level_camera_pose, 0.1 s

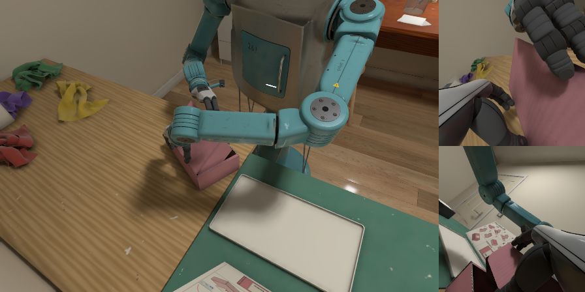R -47 528 546, 18 68 -71, 16 -74 -66, 95, tips 16 -6 123, 21 104 125, 4 104 125. L -151 573 489, -2 100 0, 63 1 -78, 59, tips 10 -12 124, 19 -86 125, 4 -87 125. Base. Camera 664, -5 75 66, 100 6 0
R488632387518568429516426434095t500500500i500500500m500500500 L462643372498600500563501422059t500500500i500500500m500500500 B500500500

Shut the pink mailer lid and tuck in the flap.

R489634384515578440518438424094t498501500 L463646373500600500563500422064t506505501i502500500
